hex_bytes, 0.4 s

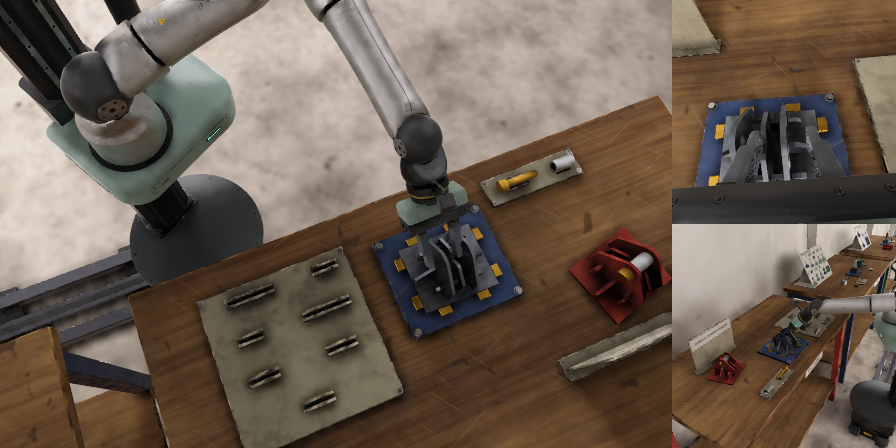R 193 943 285, 27 72 -64, -92 0 -39, 44. Camera 1045, 0 94 34, 100 0 0

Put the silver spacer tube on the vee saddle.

8AA7626E48F481470499A
